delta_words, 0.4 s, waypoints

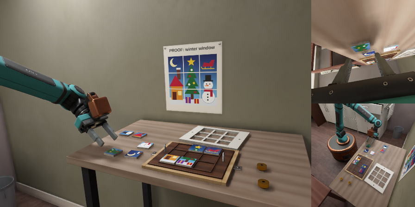R -190 276 759, 64 65 -42, 55 0 84, 57. Camera 326, -1 20 98, 100 6 0

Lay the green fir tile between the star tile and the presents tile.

R right 17 down 26 near 11 tipaway 0
